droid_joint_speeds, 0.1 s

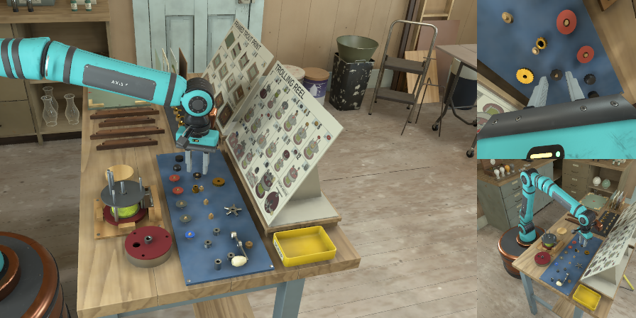R joints 32 12 92 0 76 -76, 667 -379 35, 0 0 -100, -70 72 0, 35. Camera 113 -1252 742, 53 65 -54, 80 -60 6

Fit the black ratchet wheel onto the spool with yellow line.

[0.00, 0.01, 0.04, 0.00, -0.06, 0.00, 0.68]
